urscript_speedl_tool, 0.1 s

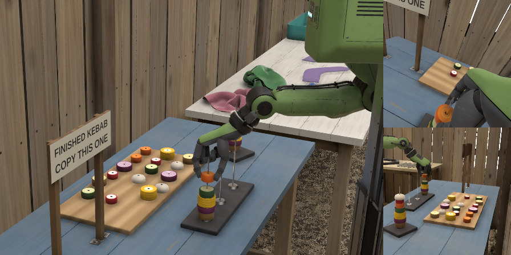R 64 663 1453, -10 95 -28, -94 0 33, 16, tips 15 26 124, 15 69 125, 7 45 63, -10 43 55. Base. Camera 802, 1 35 94, 100 -3 0

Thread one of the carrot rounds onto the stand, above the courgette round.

speedl(in_tool([-0.021, 0.003, 0.048, -0.04, 0.08, 0.10]), a=5)
rq_move(222)
set_thumb([-0.009, -0.039, 0.010])
set_index([-0.005, 0.036, 0.005])
set_middle([0.000, 0.000, 0.000])
set_ring([0.000, 0.000, 0.000])
set_base([0.000, 0.000, 0.00])
